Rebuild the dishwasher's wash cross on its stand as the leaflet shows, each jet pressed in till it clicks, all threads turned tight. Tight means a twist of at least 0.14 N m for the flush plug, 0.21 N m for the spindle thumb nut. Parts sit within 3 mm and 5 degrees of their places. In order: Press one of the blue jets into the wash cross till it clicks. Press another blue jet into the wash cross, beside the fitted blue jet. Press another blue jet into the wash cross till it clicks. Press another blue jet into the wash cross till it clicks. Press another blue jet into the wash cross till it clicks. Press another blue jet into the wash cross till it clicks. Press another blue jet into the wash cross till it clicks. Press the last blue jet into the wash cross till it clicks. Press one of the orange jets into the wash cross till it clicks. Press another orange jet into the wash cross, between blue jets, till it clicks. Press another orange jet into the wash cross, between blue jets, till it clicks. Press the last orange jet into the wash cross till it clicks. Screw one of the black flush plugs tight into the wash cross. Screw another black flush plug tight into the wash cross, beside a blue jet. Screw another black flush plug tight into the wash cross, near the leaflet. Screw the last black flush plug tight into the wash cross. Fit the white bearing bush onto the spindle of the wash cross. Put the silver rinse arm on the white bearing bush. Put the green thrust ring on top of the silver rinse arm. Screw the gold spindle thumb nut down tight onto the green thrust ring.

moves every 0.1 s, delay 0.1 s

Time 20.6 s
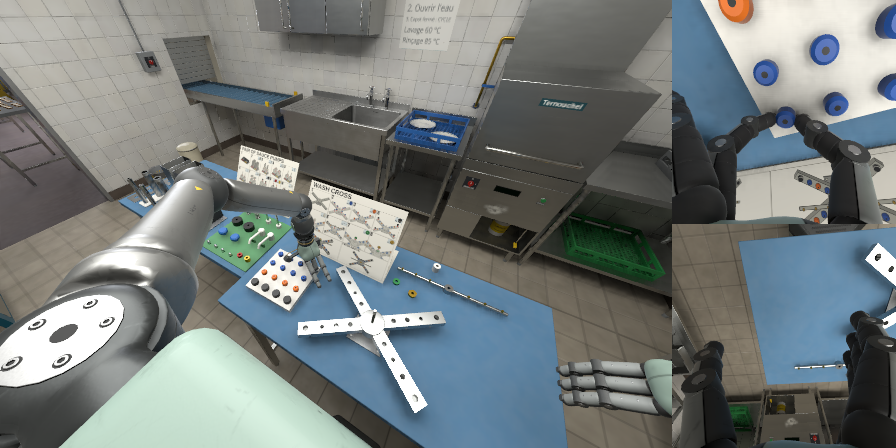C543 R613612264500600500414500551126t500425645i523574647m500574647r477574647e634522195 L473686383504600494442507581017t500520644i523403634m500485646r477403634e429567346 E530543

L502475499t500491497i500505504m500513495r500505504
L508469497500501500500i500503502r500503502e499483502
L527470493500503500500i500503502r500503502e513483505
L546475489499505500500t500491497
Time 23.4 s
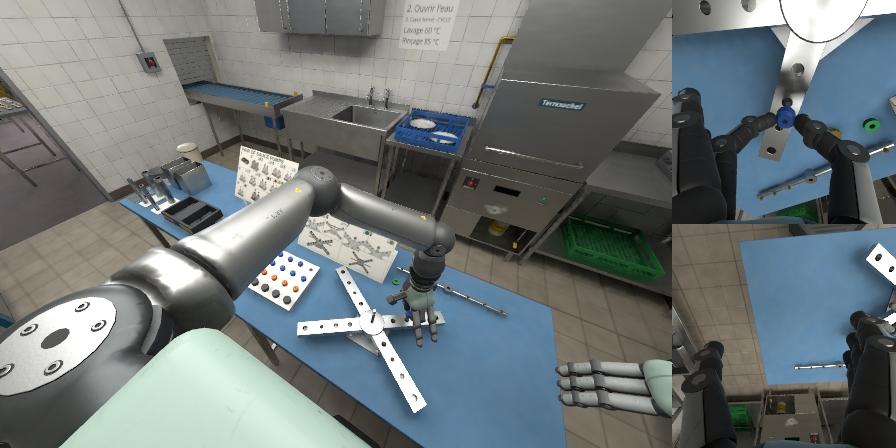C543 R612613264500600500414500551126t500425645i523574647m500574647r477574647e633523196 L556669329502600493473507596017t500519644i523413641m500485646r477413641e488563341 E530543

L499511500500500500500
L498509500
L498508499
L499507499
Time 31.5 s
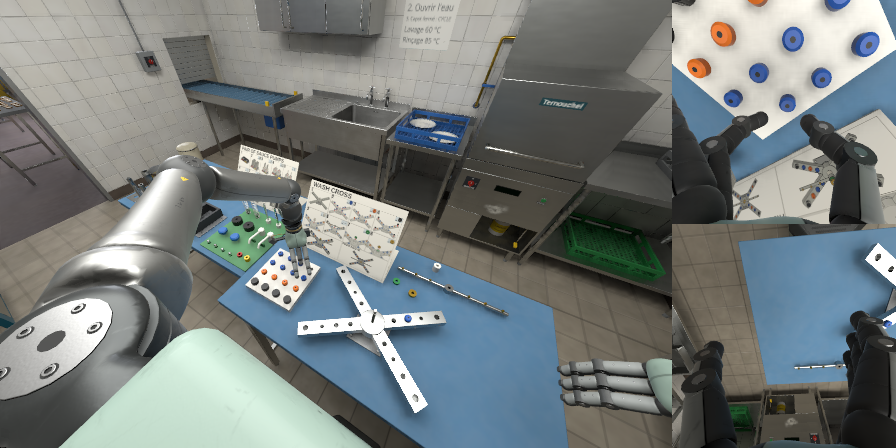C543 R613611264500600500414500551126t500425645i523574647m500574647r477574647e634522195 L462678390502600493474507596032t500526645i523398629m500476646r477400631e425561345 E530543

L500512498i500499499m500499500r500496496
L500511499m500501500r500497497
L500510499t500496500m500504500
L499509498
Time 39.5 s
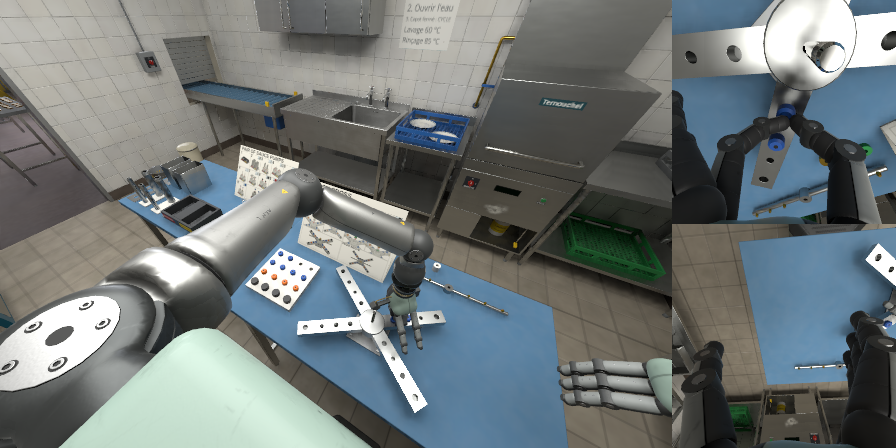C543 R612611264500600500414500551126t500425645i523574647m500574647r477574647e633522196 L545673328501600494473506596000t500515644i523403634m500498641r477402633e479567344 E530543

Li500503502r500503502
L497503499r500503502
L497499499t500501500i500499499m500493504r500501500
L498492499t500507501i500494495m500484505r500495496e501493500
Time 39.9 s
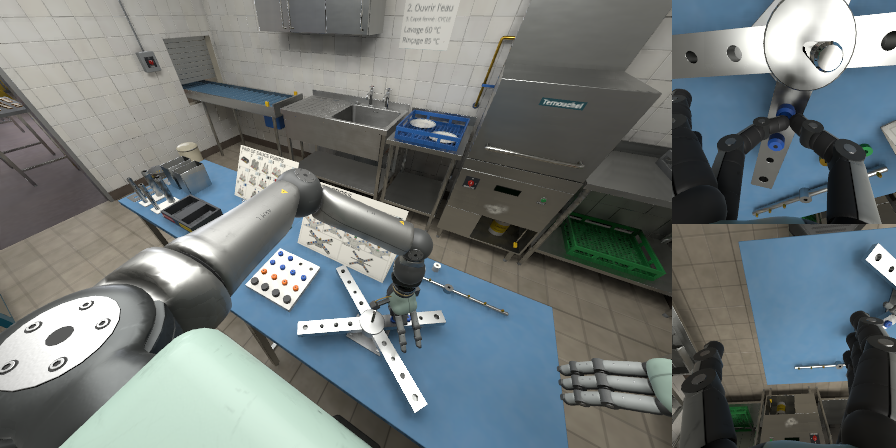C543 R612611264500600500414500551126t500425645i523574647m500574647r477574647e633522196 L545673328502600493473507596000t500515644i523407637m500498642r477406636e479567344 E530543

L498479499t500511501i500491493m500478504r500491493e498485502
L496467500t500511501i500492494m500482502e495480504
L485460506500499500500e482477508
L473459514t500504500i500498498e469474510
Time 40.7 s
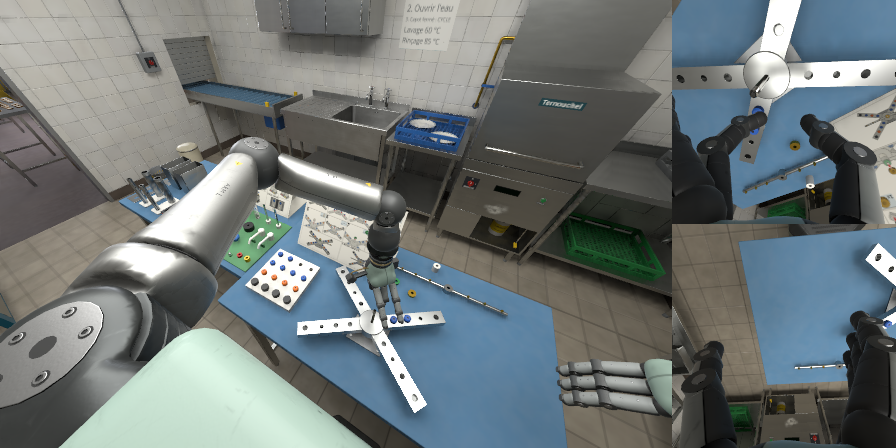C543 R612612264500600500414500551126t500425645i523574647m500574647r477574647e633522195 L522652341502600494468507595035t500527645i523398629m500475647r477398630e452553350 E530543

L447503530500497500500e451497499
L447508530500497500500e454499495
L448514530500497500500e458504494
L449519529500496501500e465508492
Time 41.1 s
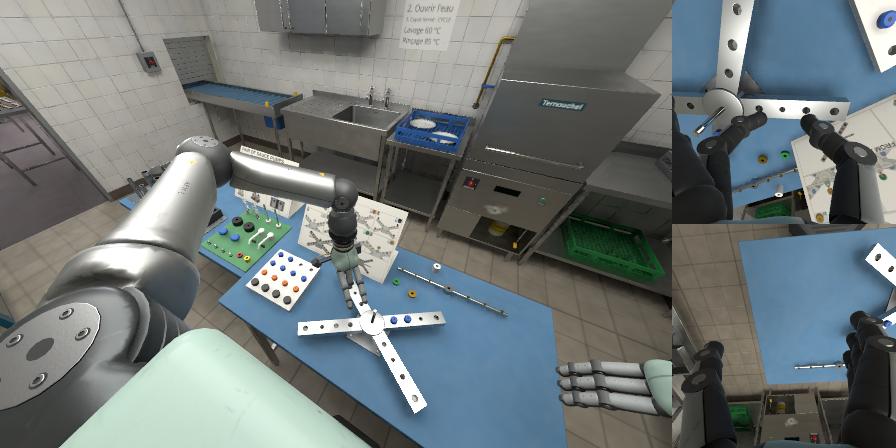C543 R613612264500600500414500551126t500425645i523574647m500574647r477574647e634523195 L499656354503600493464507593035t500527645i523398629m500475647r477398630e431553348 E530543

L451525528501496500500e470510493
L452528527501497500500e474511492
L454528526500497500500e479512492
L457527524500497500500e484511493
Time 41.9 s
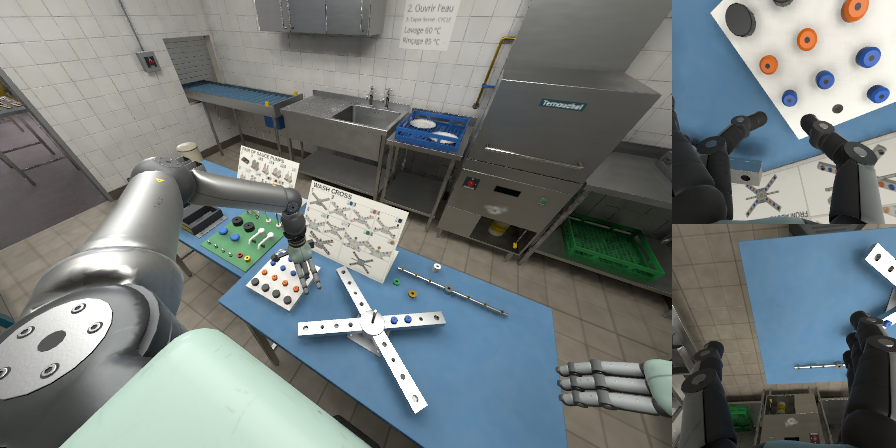C543 R613612264500600500414500551126t500425645i523574647m500574647r477574647e634522195 L467675372503600494457507590035t500527645i523398629m500475647r477398630e416559342 E530543

hold
hold
hold
hold
L500499498
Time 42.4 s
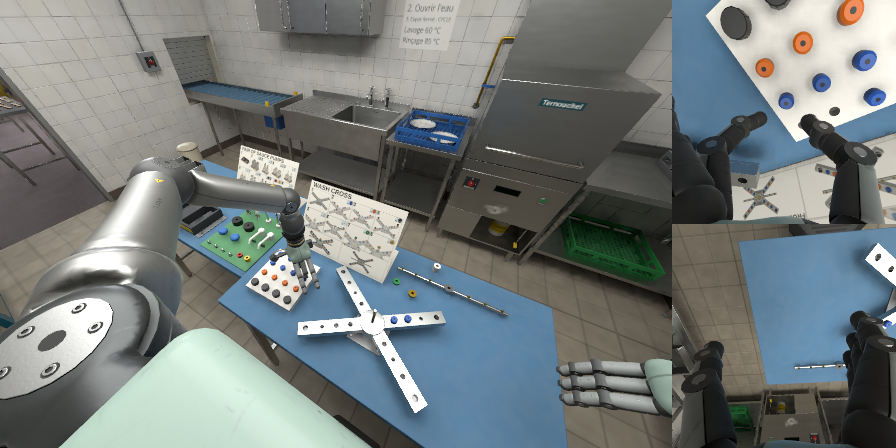C543 R613612264500600500414500551126t500425645i523574647m500574647r477574647e634522195 L467675373503600494457507590035t500527645i523398629m500475647r477398630e415560342 E530543

hold
hold
L500507499t500498500m500502500
L500514499i500500501m500503499
L500516499t500494499i500502502m500508498r500503503
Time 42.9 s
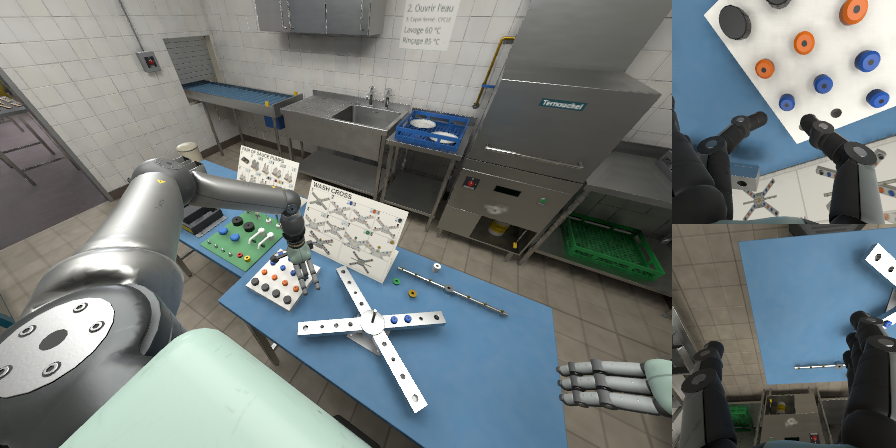C543 R613612264500600500414500551126t500425645i523574647m500574647r477574647e634522195 L467679373503600494457507590032t500526645i523397629m500476646r477398630e416562342 E530543

L500514499t500499500i500500501m500501500r500499500
L500512499
L499510499t500499500i500499499m500499501
L499510498t500496500m500503500
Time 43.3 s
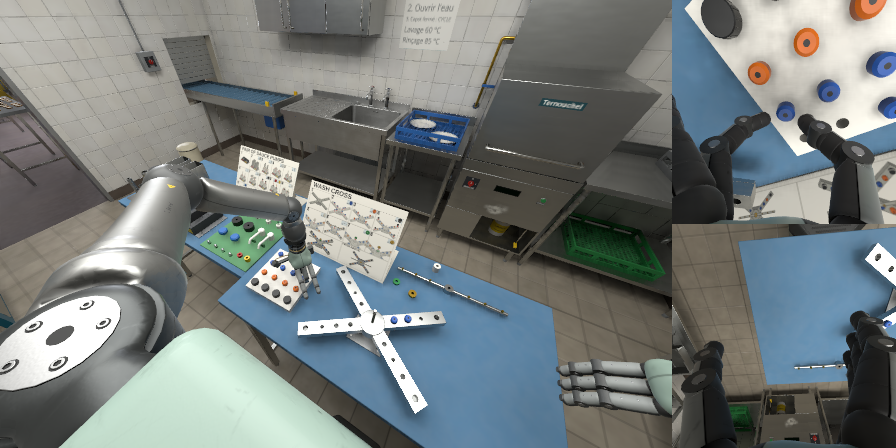C543 R613612264500600500414500551126t500425645i523574647m500574647r477574647e634522195 L467684372503600494457507590029t500524645i523398629m500478646r477398630e418564343 E530543

L500509499m500504500
L500505499t500496500m500504500
Lt500496501m500504501
Lm500504501
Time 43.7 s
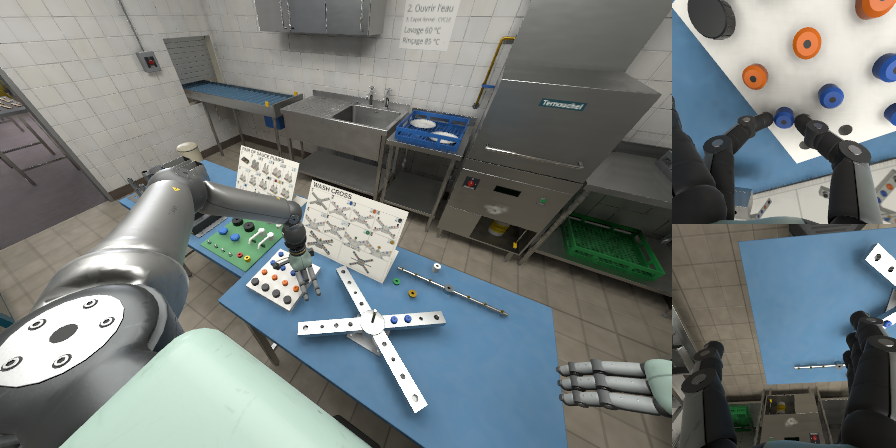C543 R613612264500600500414500551126t500425645i523574647m500574647r477574647e634522196 L467687373503600494457506590020t500520645i523398629m500482646r477398630e419566343 E530543

Lt500496500m500505500
Lt500498499i500501501m500504498
L500502498t500495498i500504504m500509496r500502501
L500501498t500491496i500506505m500514493r500505504
L500495498i500506505r500507506
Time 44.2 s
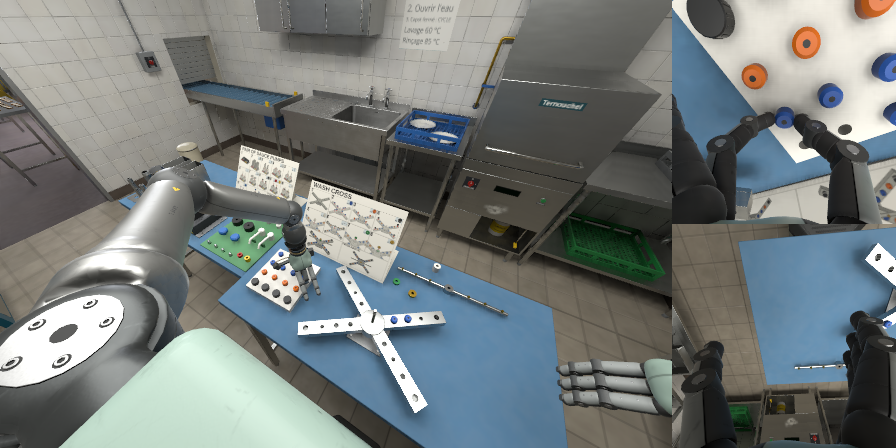C543 R613612264500600500414500551126t500425645i523574647m500574647r477574647e634522196 L467687373503600495457506590017t500519645i523399631m500484646r477401632e419566343 E530543

L500486497t500491497i500506505m500514495r500506505
L501475496499499500500t500491497i500506505r500504503
L504469491499498500500i500507505r500504502
L514473475500495500500r500503502e493487498
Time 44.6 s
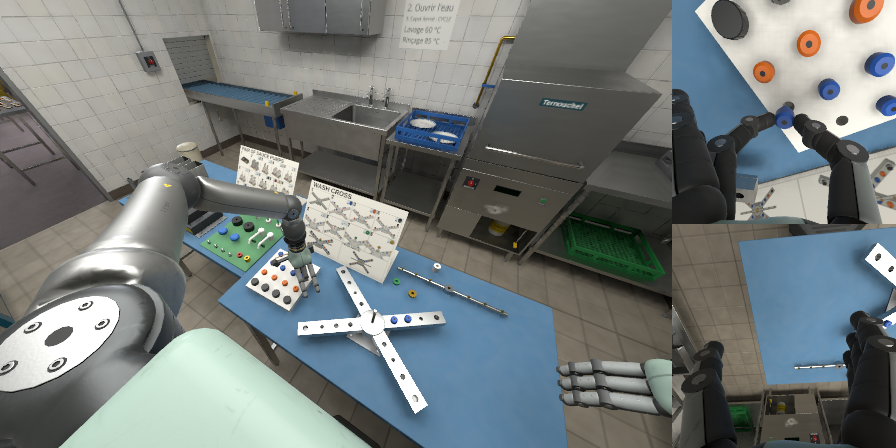C543 R613612263500600500414500551126t500425645i523574647m500574647r477574647e634522195 L467679371503600494456507590017t500518644i523406637m500484646r477408638e417563342 E530543

L524480458500491500500e498492500
L529484449500490500500i500504502r500505503e502498501
L530485447500490500500i500505503r500504502e507500503
L531486447499489500500e515502506
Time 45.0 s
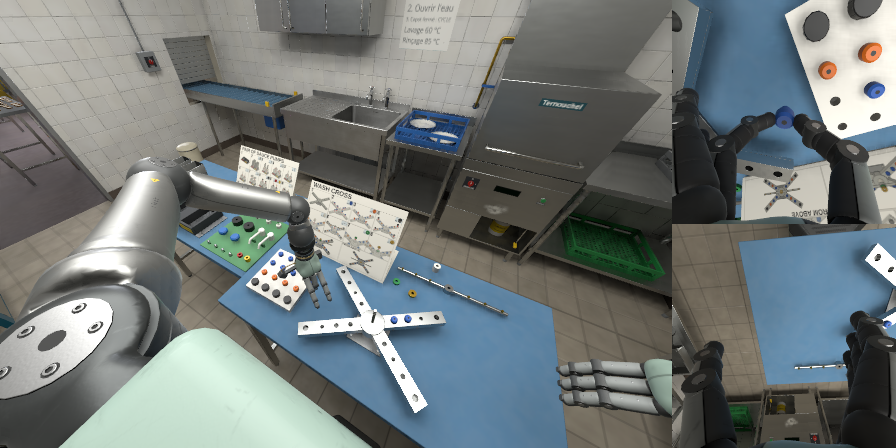C543 R613612264500600500414500551126t500425645i523574647m500574647r477574647e634522196 L480670351504600495444506582017t500518644i523413641m500484646r477414642e415560342 E530543

L533487448499489500500i500505503r500503501e521501509
L534489449499489500500r500504502
L537490451499489500500i500502501r500505502
L539492453499489500500r500505502
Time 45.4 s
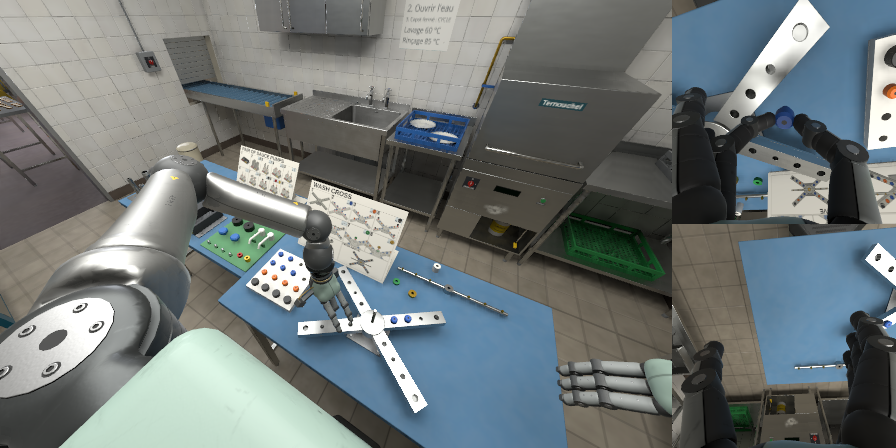C543 R613612264500600500414500551126t500425645i523574647m500574647r477574647e634522196 L493666331505600495432507573017t500518644i523417644m500484646r477417643e423560345 E530543

L542493455500489500500
L545496456499489500500e562506507
L547498459499489500500
L548499461499489500500
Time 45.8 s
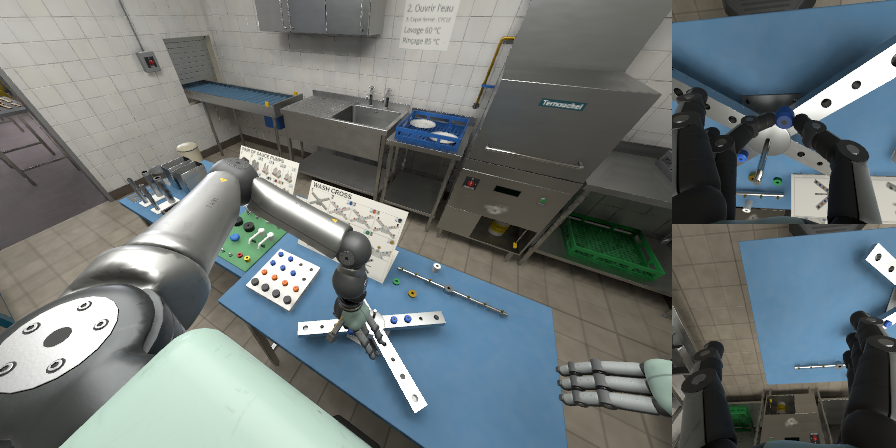C543 R613612264500600500414500551126t500425645i523574647m500574647r477574647e634522196 L512664313505600496421507561017t500518644i523418644m500484646r477421644e446564349 E530543

L548500463500490500500e566508490
L547500465500490500500e566497486
L545500467500490499500e560496482
L536501473500492499500
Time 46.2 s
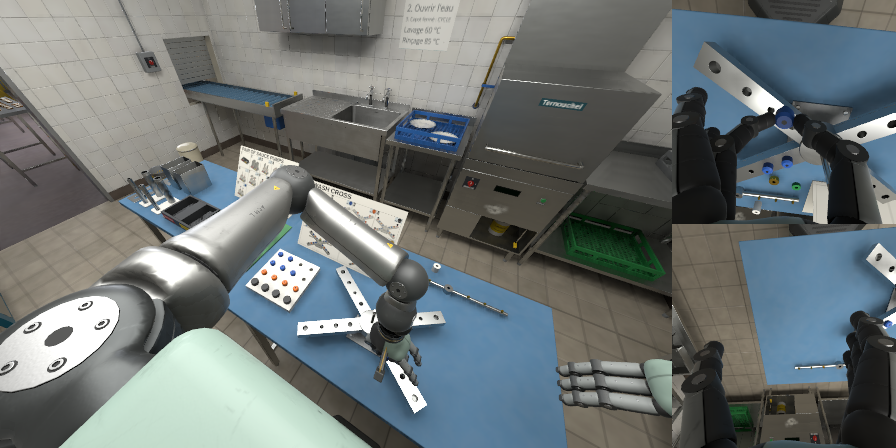C543 R612612264500600500414500551126t500425645i523574647m500574647r477574647e633522196 L534664297506600497412507548017t500518644i523418644m500484646r477421644e475566345 E530543

L526500480499494499500
L513499489
L502499497500499500500
hold
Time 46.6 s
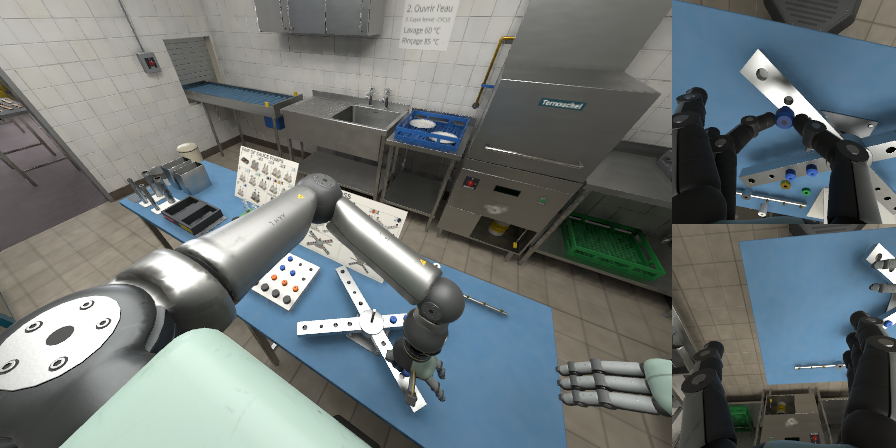C543 R612612264500600500414500551126t500425645i523574647m500574647r477574647e633522196 L544664290506600497409507541017t500518644i523418644m500484646r477421644e489567340 E530543

hold
hold
hold
L498500500
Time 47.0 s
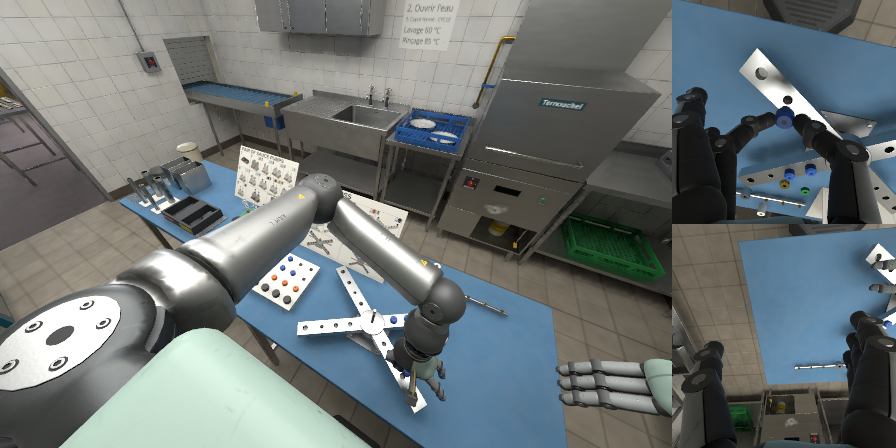C543 R612612264500600500414500551126t500425645i523574647m500574647r477574647e633522196 L544664290506600497409507541017t500518644i523418644m500484646r477421644e490567339 E530543

hold
hold
hold
hold
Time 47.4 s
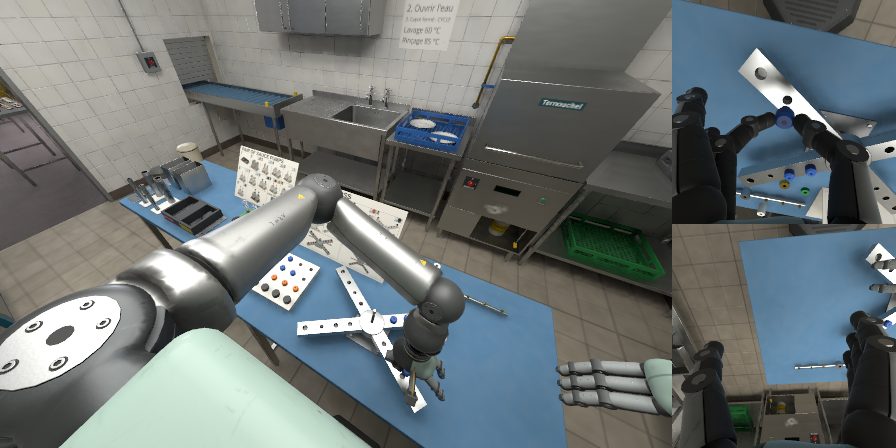C543 R612612264500600500414500551126t500425645i523574647m500574647r477574647e633522196 L544664290506600497409507541017t500518644i523418644m500484646r477421644e490567339 E530543

hold
L498509500
L498518501501500499500
L498519501
L498515500
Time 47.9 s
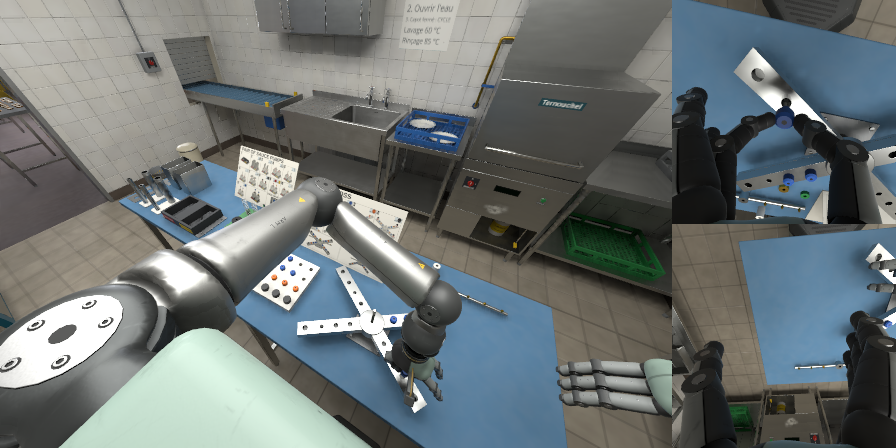C543 R612612264500600500414500551126t500425645i523574647m500574647r477574647e633522196 L543668291507600497409507541017t500518644i523418644m500484646r477421644e489570339 E530543

L499511499500500500500
L499509498
L499505499
hold
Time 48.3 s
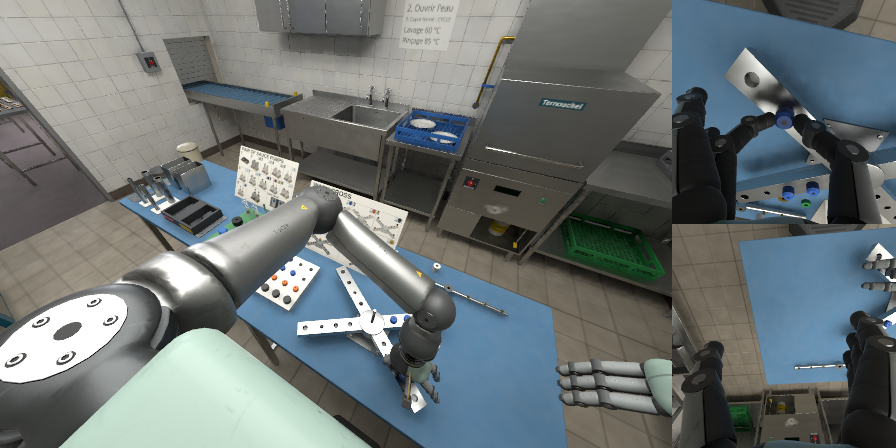C543 R612612264500600500414500551126t500425645i523574647m500574647r477574647e633522196 L544674290506600497409507541016t500518644i523418644m500484646r477421644e489573338 E530543

hold
hold
L498503501500500499500t500484493i500499499m500524489r500498499
L497505501499500498500t500475488m500536479r500497499
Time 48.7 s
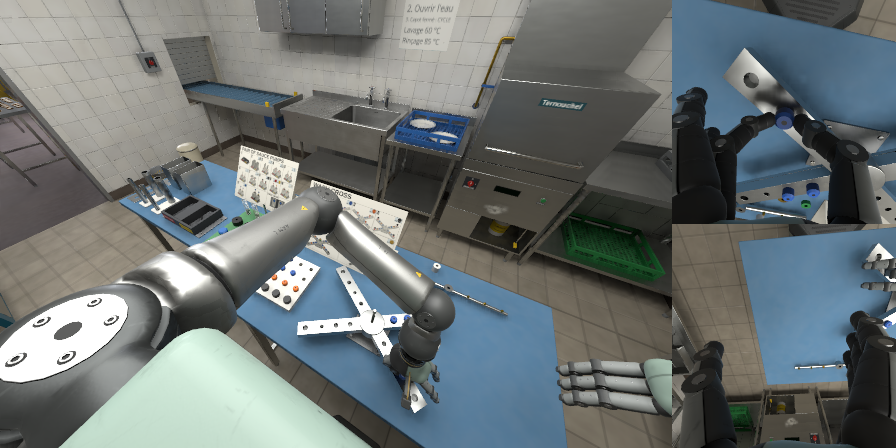C543 R612612264500600500414500551126t500425645i523574647m500574647r477574647e633522196 L544674290507600497409507541016t500518644i523418644m500484646r477421644e489573338 E530543

L497506500t500472485i500501500m500540475r500499500
L497507500i500503501r500501501
L498509499t500473486i500504502
L498510499t500474487r500502501
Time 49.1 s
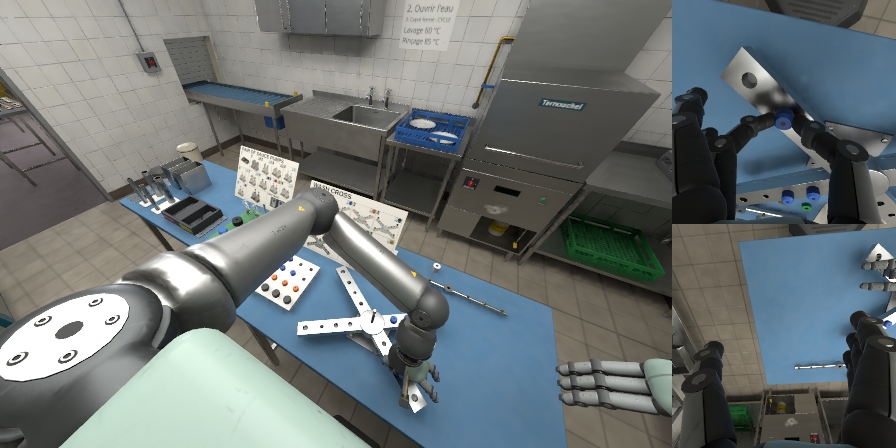C543 R612612264500600500414500551126t500425645i523574647m500574647r477574647e634522196 L544676291509600497409509541014t500516643i523419644m500484646r477420644e488575339 E530543

Li500502501m500541474
hold
hold
L498504500t500487495m500523490
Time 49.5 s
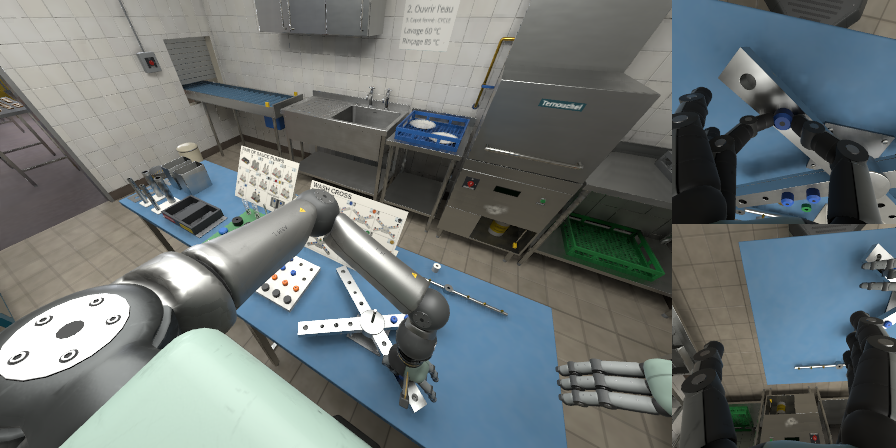C543 R613612264500600500414500551126t500425645i523574647m500574647r477574647e634522196 L544676291508600497409509541014t500516643i523422645m500484646r477421645e488575339 E530543

L498502500t500499500i500499500m500501500
L498499500t500501500m500500501e500496501
L498495500t500501500m500502500
L498491499t500499499
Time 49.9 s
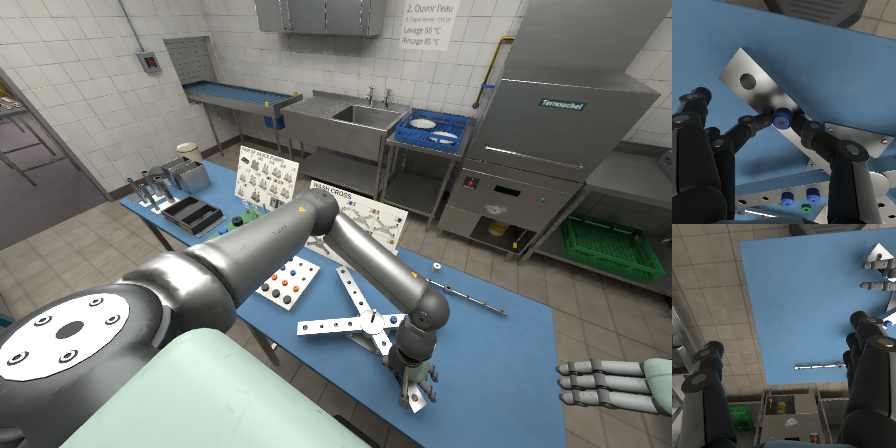C543 R612612264500600500414500551126t500425645i523574647m500574647r477574647e633522196 L543676291508600497409509541018t500517643i523421645m500481647r477421645e488574339 E530543

L499490499t500500501i500477485m500509497r500477485
L499492499501500501500t500489496i500481488m500524489r500481488
Lt500479491i500492494m500536479r500491494
L499500499500500501500t500504502i500492493m500495503r500491493
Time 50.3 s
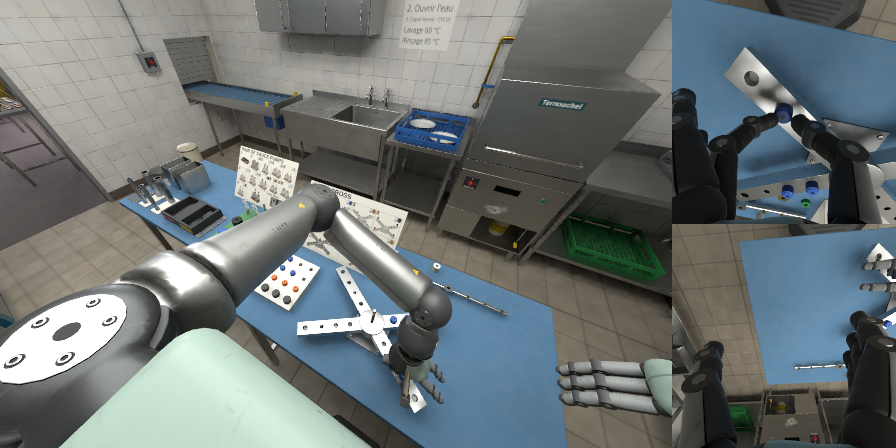C543 R612612264500600500414500551126t500425645i523574647m500574647r477574647e633522196 L543673290508600497409508541007t500515643i523405636m500491644r477406636e489572339 E530543

L499502499t500505504m500488507
L499505499t500501501i500494495m500498503r500494496
L499506500t500488496i500503503m500517492r500502502
L498506501t500483492i500506505m500522488r500506505
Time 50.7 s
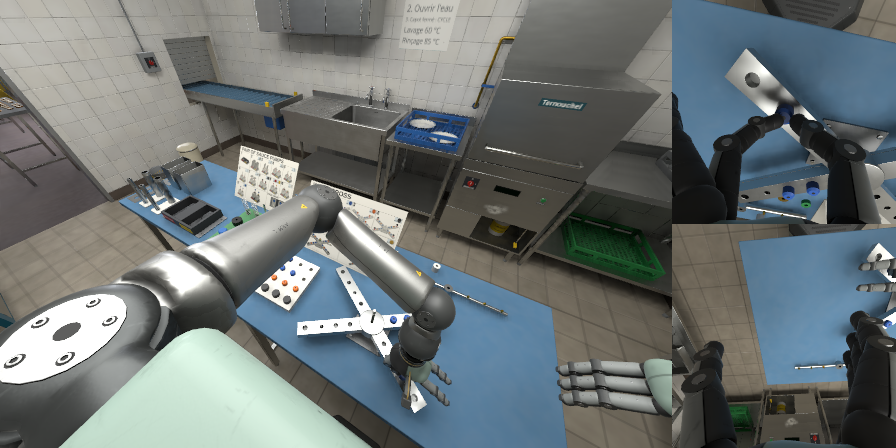C543 R612612264500600500414500551126t500425645i523574647m500574647r477574647e633522196 L544673290507600497409507541005t500515644i523399630m500493644r477398630e489573338 E530543

Lt500488495i500506505m500513493r500506505
L498503500t500493498i500506505m500505499r500506505
Lt500497500i500507505m500500501r500506505
L499502500t500498500m500499502r500506504
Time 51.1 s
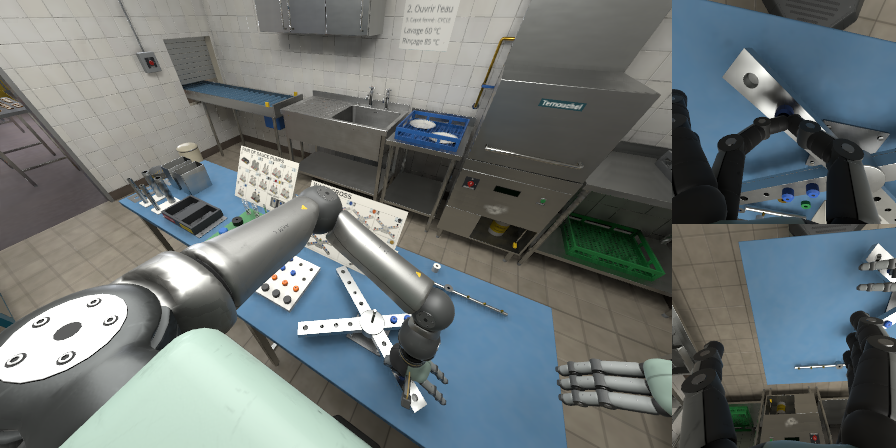C543 R613612264500600500414500551126t500425645i523574647m500574647r477574647e634522196 L544674291507600497409507541000t500511642i523405635m500498641r477404635e490573339 E530543

L499498500t500502501i500501500m500494503r500501500
L499491499t500509501i500492494m500484504r500493495
L499480499t500514502i500488491m500479504r500489492
L495471502t500513501i500490492r500490492
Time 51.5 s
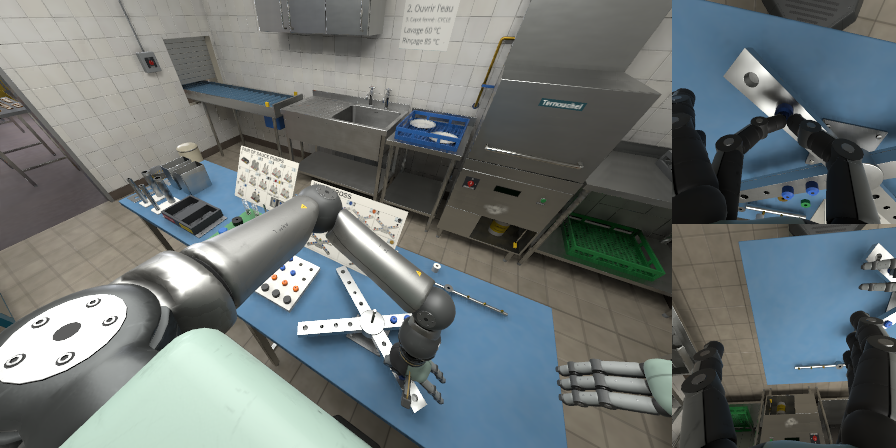C543 R612612264500600500414500551126t500425645i523574647m500574647r477574647e633522196 L543672290506600497409507541004t500514644i523408637m500492644r477407637e489572339 E530543

L482468510501499500500e485475512
L467470519500497500500m500495500e472464517
L457477526500496500500m500498500e457468520
L451483530500496500500e446478518
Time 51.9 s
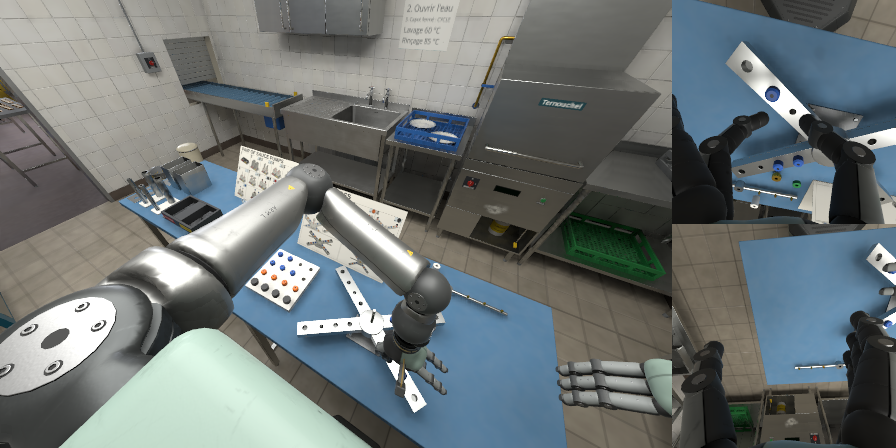C543 R612612264500600500414500551126t500425645i523574647m500574647r477574647e633522196 L536660295507600498408507539032t500526645i523398630m500476647r477399631e482561344 E530543

L450488533500496500500
L453491535500496500500
L454494537500496501500
L455498539500496501500
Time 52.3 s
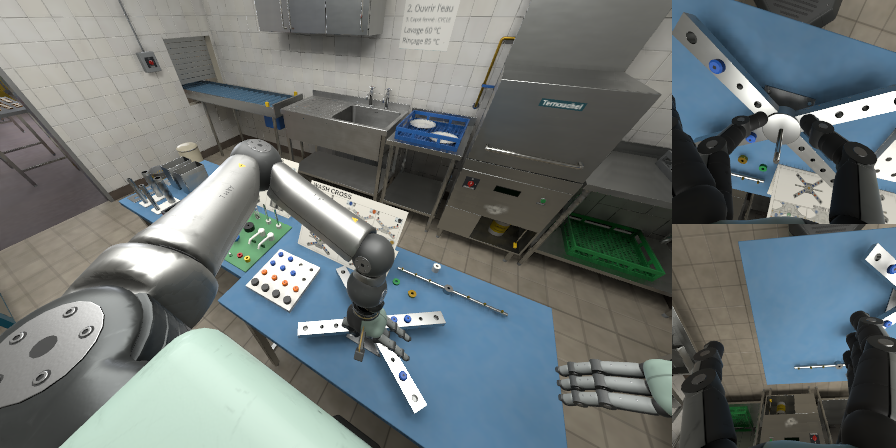C543 R612612264500600500414500551126t500425645i523574647m500574647r477574647e634523196 L516654309508600498406508533033t500526645i523398629m500475646r477399631e456554350 E530543

L458503541500496500500
L461506545500496500500
L464510547500496501500
L466513547501496500500
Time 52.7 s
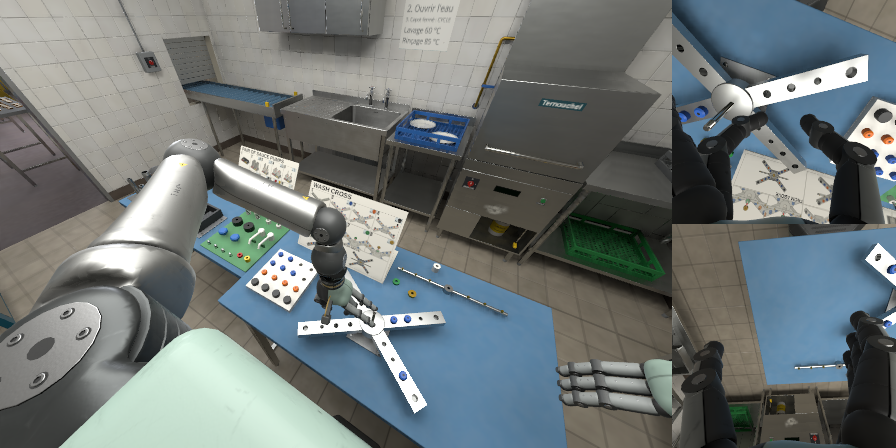C543 R613612264500600500414500551126t500425645i523574647m500574647r477574647e634523196 L498655327507600498404508527034t500526645i523398629m500475646r477399631e428554347 E530543

L467514547501496500500
L467514547501496500500
L468513547500496500500e483501492
L468513547500496500500e490500495
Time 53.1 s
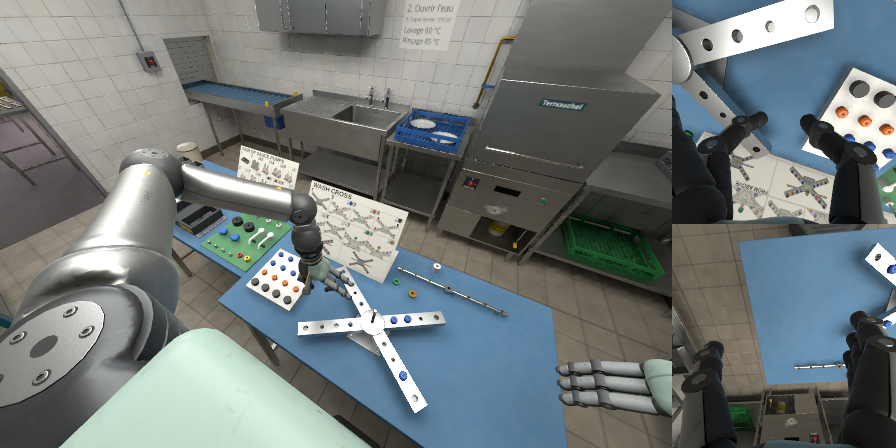C543 R613612264500600500414500551126t500425645i523574647m500574647r477574647e634523195 L483661348507600499403507522034t500526645i523398629m500475646r477399631e412556341 E530543

L468513548501496500500
L468514546501496500500
L468514546501496500500
L468513547501496500500
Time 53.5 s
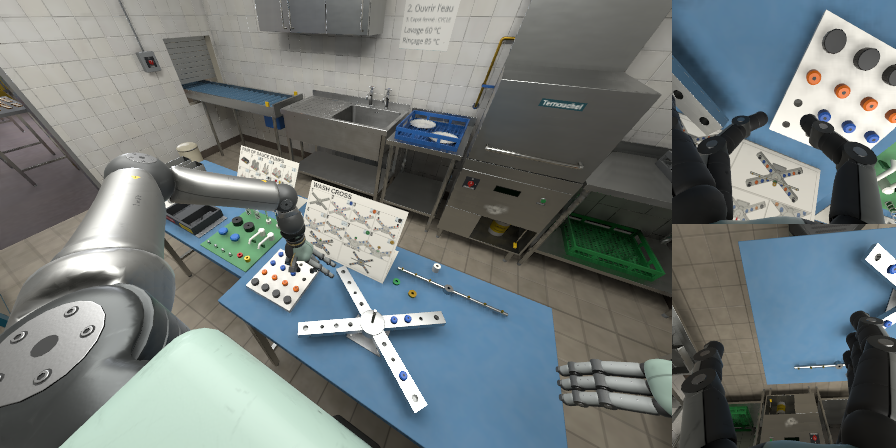C543 R613612264500600500414500551126t500425645i523574647m500574647r477574647e634523195 L469667369507600499402507516034t500526645i523398629m500475646r477399631e408557339 E530543

L468513545501496500500
L471512542501496500500e516505509
L476510534501497500500
L484506525501498500500
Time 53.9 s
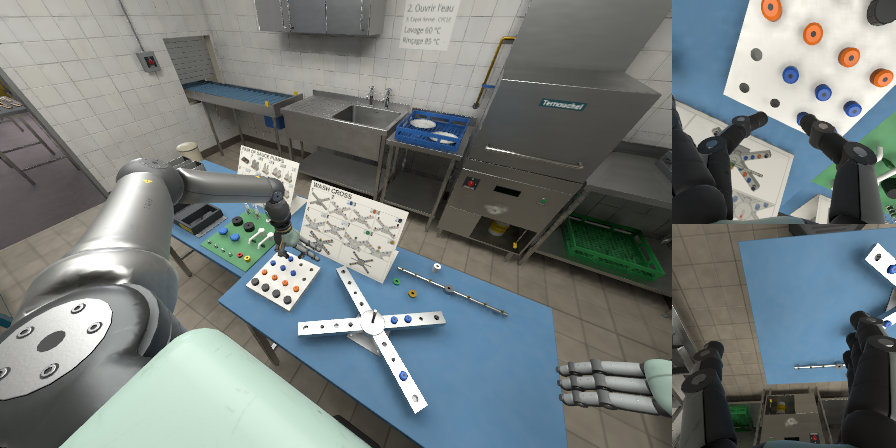C543 R613612264500600500414500551126t500425645i523574647m500574647r477574647e634522195 L454674392507600499401507509034t500526645i523398629m500475646r477399631e414560341 E530543

L491503512
L497500503
hold
hold
